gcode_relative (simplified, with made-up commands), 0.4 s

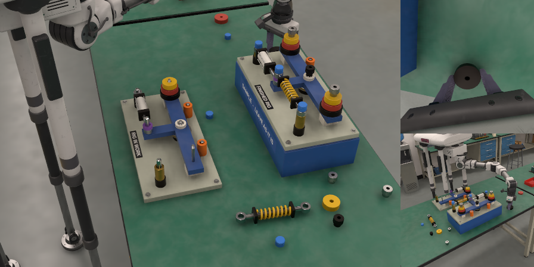R 877 -74 819, 0 0 -100, -26 97 0, 57. Base. Camera -87 -1272 1837, 36 65 -67, 87 -49 -1

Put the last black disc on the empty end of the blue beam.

G91 G1 X-43.6 Y-5.0 Z50.3 A0.0 B0.0 C5.0 S47.6
